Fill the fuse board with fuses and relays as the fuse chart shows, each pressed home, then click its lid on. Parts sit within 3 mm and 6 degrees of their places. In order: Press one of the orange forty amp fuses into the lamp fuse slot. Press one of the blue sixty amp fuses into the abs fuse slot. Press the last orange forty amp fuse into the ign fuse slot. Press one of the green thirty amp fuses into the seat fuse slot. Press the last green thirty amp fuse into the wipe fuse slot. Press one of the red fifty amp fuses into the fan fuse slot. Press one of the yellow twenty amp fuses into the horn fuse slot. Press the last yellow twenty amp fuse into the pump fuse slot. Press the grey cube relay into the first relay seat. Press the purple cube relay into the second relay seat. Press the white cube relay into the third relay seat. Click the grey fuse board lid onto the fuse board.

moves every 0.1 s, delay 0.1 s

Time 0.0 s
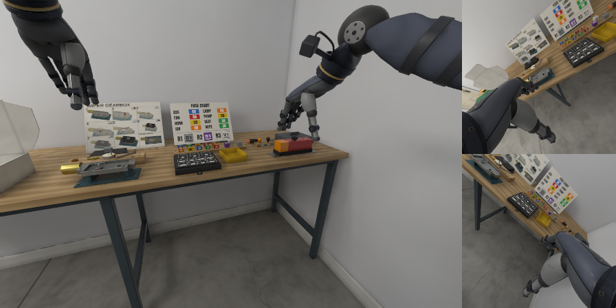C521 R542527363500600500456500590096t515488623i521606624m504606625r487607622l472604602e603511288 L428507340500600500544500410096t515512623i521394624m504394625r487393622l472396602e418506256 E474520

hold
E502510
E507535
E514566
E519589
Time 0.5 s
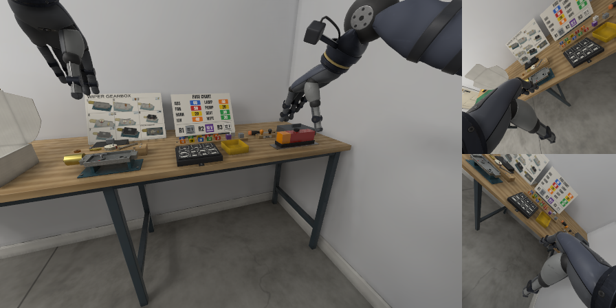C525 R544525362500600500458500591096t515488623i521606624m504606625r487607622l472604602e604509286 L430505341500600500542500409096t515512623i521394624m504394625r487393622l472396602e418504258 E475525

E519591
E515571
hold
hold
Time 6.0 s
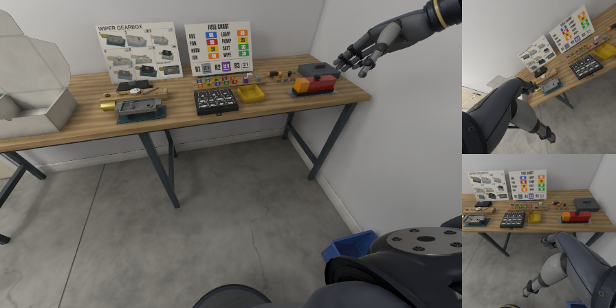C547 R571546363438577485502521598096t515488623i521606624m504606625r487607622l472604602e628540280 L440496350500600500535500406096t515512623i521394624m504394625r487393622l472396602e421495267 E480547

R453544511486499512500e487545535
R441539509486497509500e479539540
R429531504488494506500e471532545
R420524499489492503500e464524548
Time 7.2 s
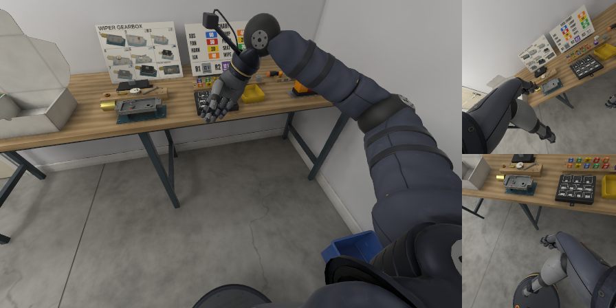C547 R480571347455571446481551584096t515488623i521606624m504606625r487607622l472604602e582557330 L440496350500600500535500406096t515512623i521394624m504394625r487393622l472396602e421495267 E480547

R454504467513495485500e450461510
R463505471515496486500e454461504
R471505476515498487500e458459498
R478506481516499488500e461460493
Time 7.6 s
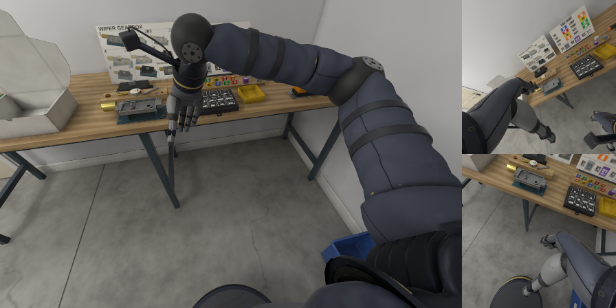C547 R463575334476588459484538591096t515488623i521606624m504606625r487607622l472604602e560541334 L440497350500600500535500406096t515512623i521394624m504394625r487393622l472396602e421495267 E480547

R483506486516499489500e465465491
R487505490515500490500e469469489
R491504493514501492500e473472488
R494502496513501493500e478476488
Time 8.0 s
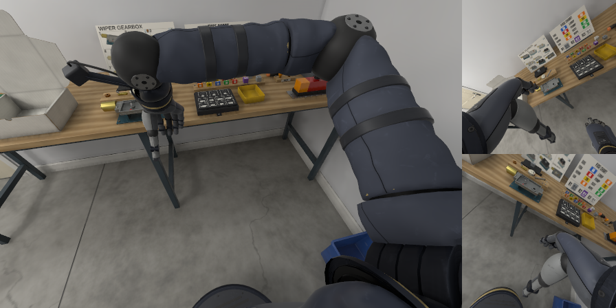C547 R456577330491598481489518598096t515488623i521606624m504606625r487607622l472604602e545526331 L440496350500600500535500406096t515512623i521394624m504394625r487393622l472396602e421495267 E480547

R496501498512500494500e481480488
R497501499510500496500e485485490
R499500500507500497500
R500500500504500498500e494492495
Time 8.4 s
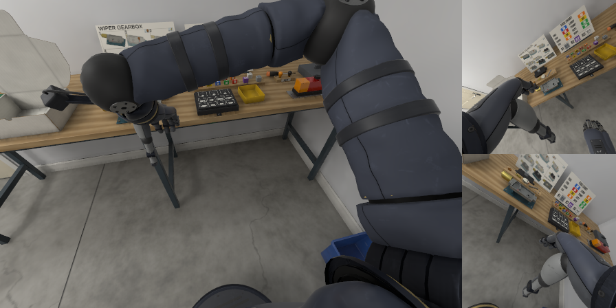C547 R455578330499600497490502599096t515488623i521606624m504606625r487607622l472604602e536517326 L440496350500600500535500406096t515512623i521394624m504394625r487393622l472396602e421495267 E480547

hold
hold
hold
B500500497
B500500488
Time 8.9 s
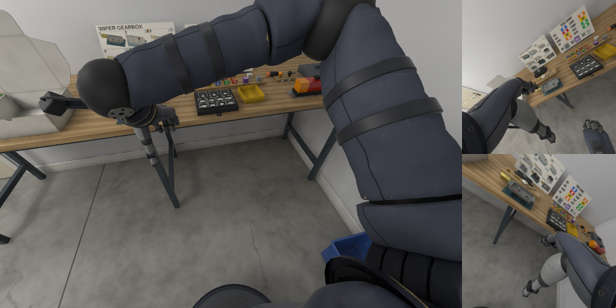C547 R455578330500600500490500599096t515488623i521606624m504606625r487607622l472604602e535515325 L440496350500600500535500406096t515512623i521394624m504394625r487393622l472396602e421495267 E480547

B500500474
R502500501500501500500 B500500460
L504500501 B500500449
B500500439
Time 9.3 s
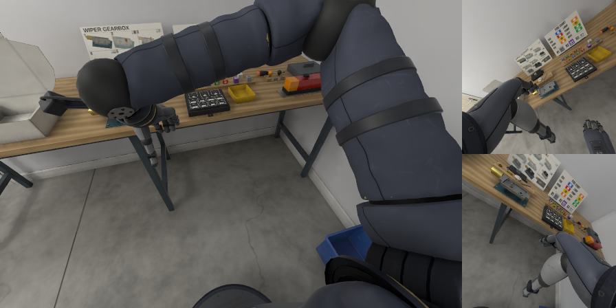C547 R455578330500600500491500600096t515488623i521606624m504606625r487607622l472604602e535515325 L440496350500600500535500406096t515512623i521394624m504394625r487393622l472396602e421495268 E480547

B500500432
R501499500 L501499500 B500500427
B500500424
B500500423
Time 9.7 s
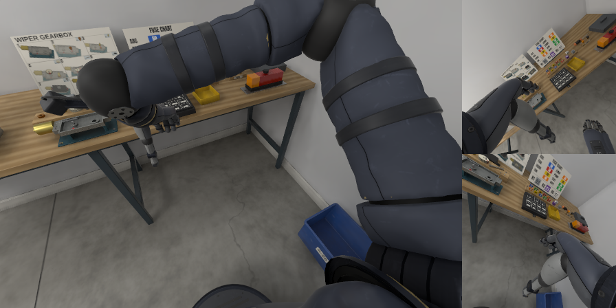C547 R455578330500600500491500600096t515488623i521606624m504606625r487607622l472604602e535515325 L440496350500600500535500406096t515512623i521394624m504394625r487393622l472396602e422495267 E480547

B500500426
B500500431
B500500438
R499500499 B500500447
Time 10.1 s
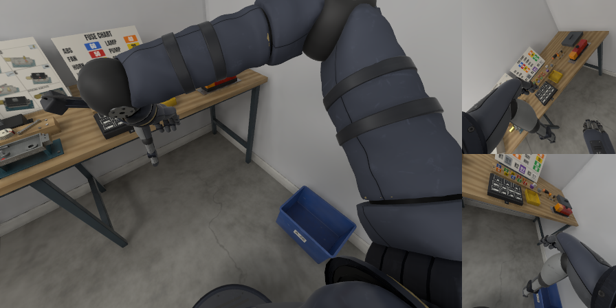C547 R455578330500600500491500600096t515488623i521606624m504606625r487607622l472604602e535515324 L440496350500600500535500406096t515512623i521394624m504394625r487393622l472396602e421495267 E480547

L499500499 B500500458
L498500499 B500500471
R498500499 B500500485
L497500498 B502500496
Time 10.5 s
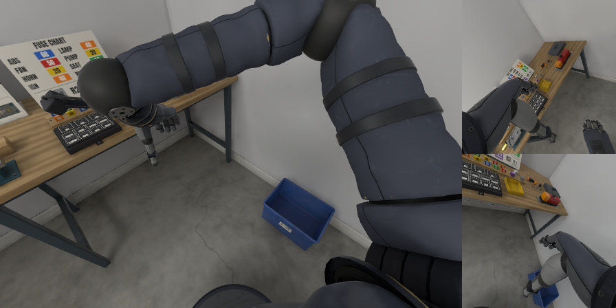C547 R455578330500600500491500600096t515488623i521606624m504606625r487607622l472604602e535515324 L440496350500600500535500406096t515512623i521394624m504394625r487393622l472396602e421495267 E480547

B506500501
B513500502
B520500501
B528500501
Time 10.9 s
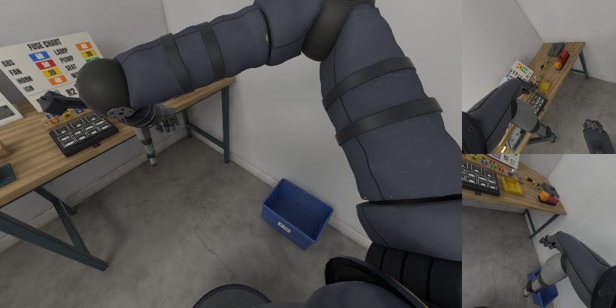C547 R455578330500600500491500600096t515488623i521606624m504606625r487607622l472604602e535515325 L440496350500600500535500406096t515512623i521394624m504394625r487393622l472396602e421495268 E480547

B534500502
B540500502
B545500502
R499500500 B551500502
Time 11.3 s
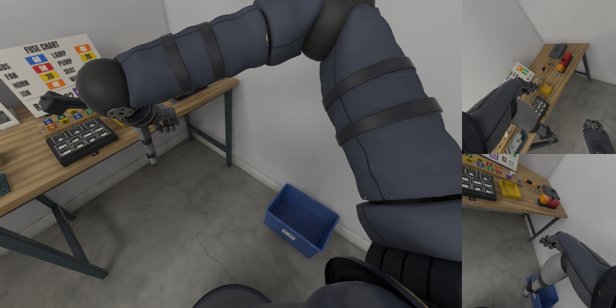C547 R455578330500600500491500600096t515488623i521606624m504606625r487607622l472604602e535515325 L440496350500600500535500406096t515512623i521394624m504394625r487393622l472396602e421495267 E480547

B556500503
B560500503
B564500503
B567500503
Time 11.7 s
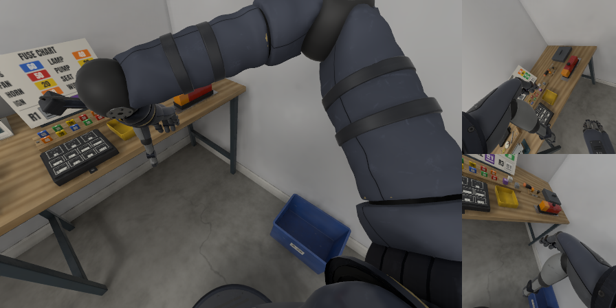C547 R455578330500600500491500600096t515488623i521606624m504606625r487607622l472604602e534515325 L440496350500600500535500406096t515512623i521394624m504394625r487393622l472396602e421495267 E480547

B569500504
B570500504
B571500503
B572500503
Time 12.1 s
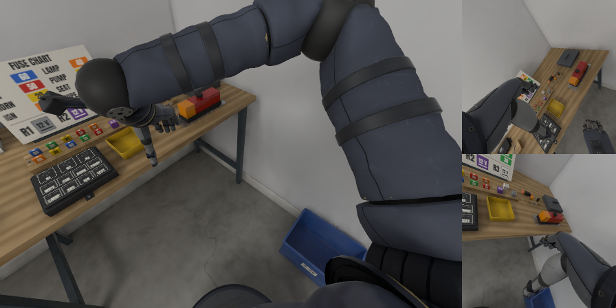C547 R455578330500600500491500600096t515488623i521606624m504606625r487607622l472604602e535515325 L440496350500600500535500406096t515512623i521394624m504394625r487393622l472396602e421495267 E480547

B571501504
B570501504
B568500502
B565500500
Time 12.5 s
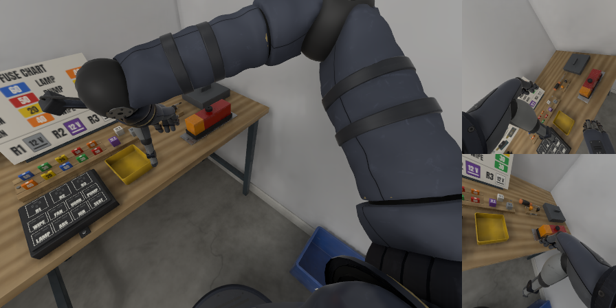C547 R455578330500600500491500600096t515488623i521606624m504606625r487607622l472604602e535515324 L440497350500600500535500406096t515512623i521394624m504394625r487393622l472396602e421495267 E480547

B562500502
B558500503
B554500503
B548500503
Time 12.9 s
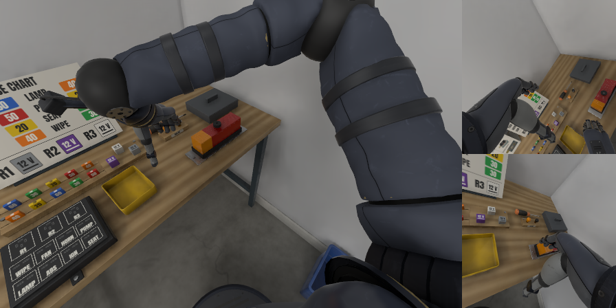C547 R455578330500600499491500600096t515488623i521606624m504606625r487607622l472604602e535515324 L440497350500600500535500406096t515512623i521394624m504394625r487393622l472396602e421495267 E480547

B543500502
B537500501
B531500501
B524500501
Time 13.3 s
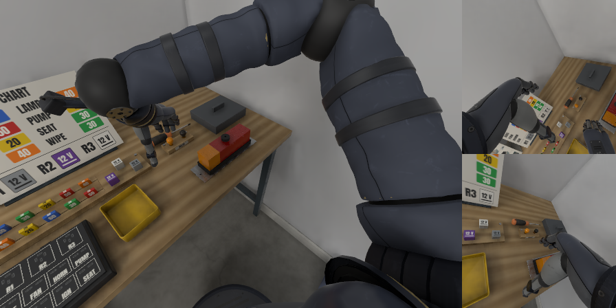C547 R455578330500600499491501600096t515488623i521606624m504606625r487607622l472604602e535515324 L440497350500600500535500406096t515512623i521394624m504394625r487393622l472396602e421495267 E480547

B517500501
B510500501
B504500501
B500500507
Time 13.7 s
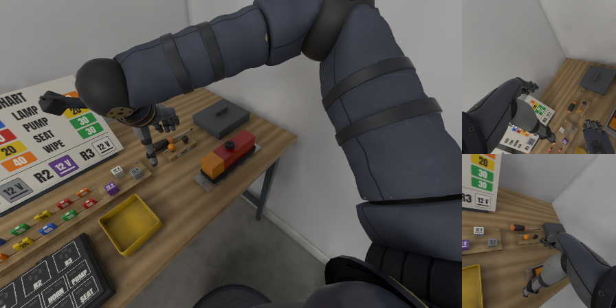C547 R455578330500600499491501600096t515488623i521606624m504606625r487607622l472604602e535515324 L440497350500600500535500406096t515512623i521394624m504394625r487393622l472396602e421495267 E480547

B499500519
B500500532
L496500500 B500500544
R497501500 B500500554
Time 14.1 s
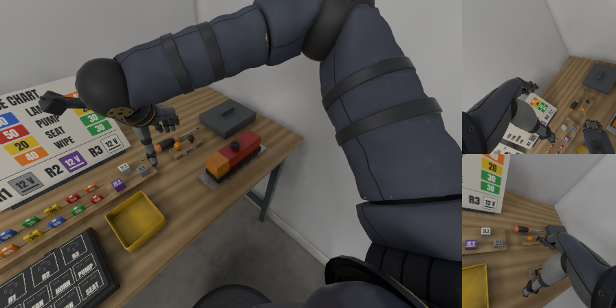C547 R455578330500600500491500600096t515488623i521606624m504606625r487607622l472604602e534515325 L440496350500600500535500406096t515512623i521394624m504394625r487393622l472396602e420495267 E480547

R498500499500499500500 L498500499 B500500562
B500500569
L500499498 B500500574
B500500577
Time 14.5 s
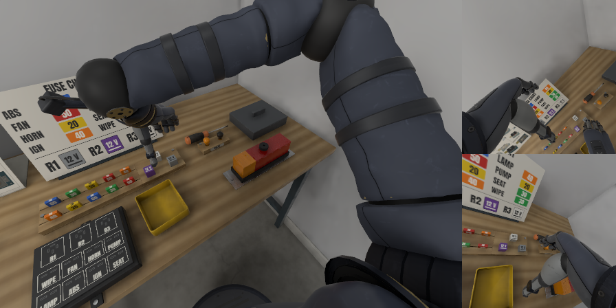C547 R454578330500600499490501599096t515488623i521606624m504606625r487607622l472604602e535515324 L439497350500600500535500406096t515512623i521394624m504394625r487393622l472396602e421495267 E480547

R499500500 B500500578
B500500578
B500500575
B500500570
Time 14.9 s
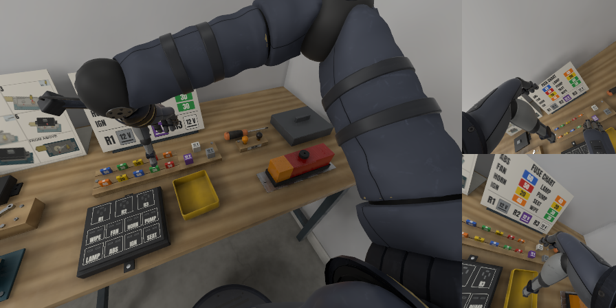C547 R454578330500600499490501599096t515488623i521606624m504606625r487607622l472604602e535515324 L439496350500600500535500406096t515512623i521394624m504394625r487393622l472396602e421495267 E480547

B500500564
B500500556
B500500545
R502500500 B500500534
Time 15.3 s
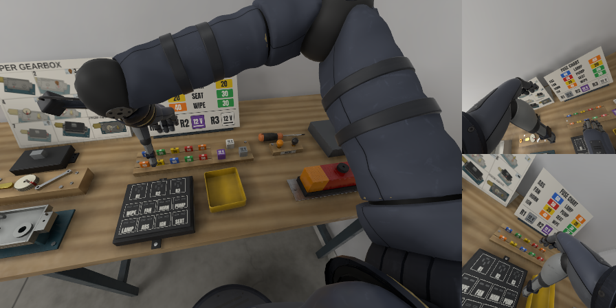C547 R454578330500600500490500599096t515488623i521606624m504606625r487607622l472604602e535515325 L439496350500600500535500406096t515512623i521394624m504394625r487393622l472396602e421495267 E480547

L502500501 B500500522
L503500501 B500500511
R502499501 L503500501
hold
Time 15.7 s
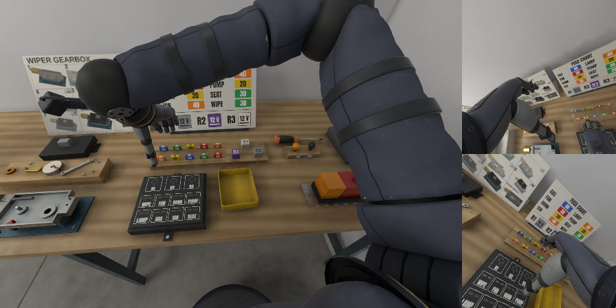C547 R455578330500600500490500599096t515488623i521606624m504606625r487607622l472604602e535515325 L440496350500600500535500406096t515512623i521394624m504394625r487393622l472396602e421495268 E480547

hold
hold
hold
hold
